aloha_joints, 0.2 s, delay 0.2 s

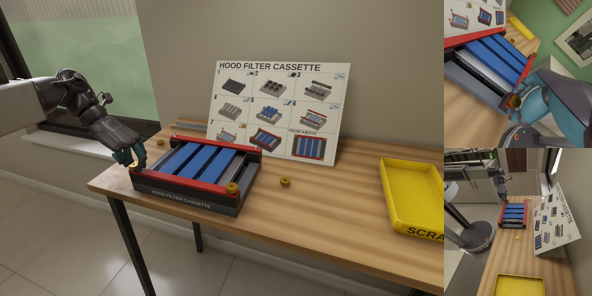R joints 8 86 153 -37 -90 99, 665 -198 85, 2 0 -100, -26 -97 0, 33, tips 15 24 122, 24 72 123, 6 72 123, -8 31 78, -18 32 70. Torso joints 710. Base. Camera 171 -512 425, 85 13 -50, 12 -99 -6
[0.139, 1.501, 0.153, -0.637, -1.571, 1.721, 0.35, 0.015, 0.024, 0.122, 0.024, 0.072, 0.123, 0.006, 0.072, 0.123, -0.008, 0.031, 0.078, -0.018, 0.032, 0.070, 0.710, 0.000, 0.000, 0.000]

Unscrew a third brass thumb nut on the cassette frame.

[0.152, 1.505, 0.207, -0.558, -1.841, 2.091, 0.08, 0.015, 0.032, 0.122, 0.024, 0.062, 0.123, 0.006, 0.063, 0.123, -0.008, 0.031, 0.077, -0.018, 0.032, 0.070, 0.710, 0.000, 0.000, 0.000]
